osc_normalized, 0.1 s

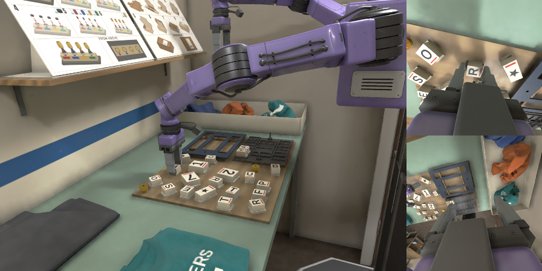R 597 -215 399, 0 0 -100, 0 -100 0, 94. L 612 211 37, 0 0 -100, 6 -100 0, 42. Base. Camera 118 952 452, 43 -84 -33, -90 -44 -5

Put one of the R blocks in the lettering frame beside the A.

[0.000, 0.000, 0.000, 0.000, 0.000, 0.000, -1.00, 0.000, 0.000, 0.000, 0.000, 0.000, 0.000, 0.11, 0.000, 0.000, 0.000]
